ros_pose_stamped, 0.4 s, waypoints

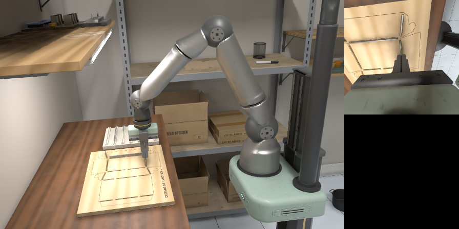R 467 -95 946, 1 0 -100, -100 -2 -1, 1. Base. Camera 456 963 1515, -9 -93 -36, -99 12 -5
pose: {position: {x: 0.4673, y: -0.0947, z: 0.9455}, orientation: {x: -0.714, y: 0.700, z: -0.005, w: 0.002}}
gripper: {position: 0.0011}
base: {forward: 0.0000, left: 0.0000, turn_left: 0.000}

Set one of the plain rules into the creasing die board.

pose: {position: {x: 0.4676, y: -0.0946, z: 0.9377}, orientation: {x: -0.714, y: 0.700, z: 0.001, w: -0.002}}
gripper: {position: 0.0000}
base: {forward: 0.0000, left: 0.0003, turn_left: 0.000}
